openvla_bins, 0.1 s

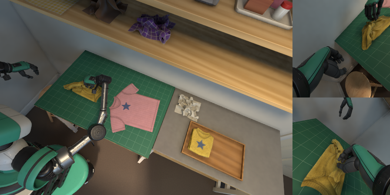R -422 -79 1068, -33 39 86, -87 -48 -12, 5, tips 15 37 124, 21 57 126, 4 58 126, -13 57 121, -27 58 109. L -768 -153 983, -1 39 92, -65 69 -30, 24, tips 15 -28 124, 21 -67 125, 4 -67 125, -12 -67 122, -27 -69 109. Base. Camera 1007, 12 -48 -87

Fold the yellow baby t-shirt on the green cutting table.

127 129 128 127 130 127 31 128 130 128 128 126 128 128 125 128 128 126 128 128 128 128 138 130 131 127 126 126 56 127 124 127 128 131 127 128 130 127 128 129 128 128 130 128 128 128 128
